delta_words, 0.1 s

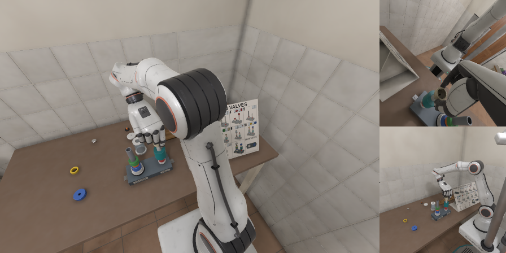R -143 533 434, 1 100 0, 59 0 -81, 23, tips 22 36 176, 22 97 178, 9 64 90, -14 60 80, -31 59 73. Base. Camera 737, 0 71 70, 100 0 0

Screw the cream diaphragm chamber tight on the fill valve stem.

R right 0 ccw 28 open 3t500499500i500503500m500499500r500500500l501500500 B500500500
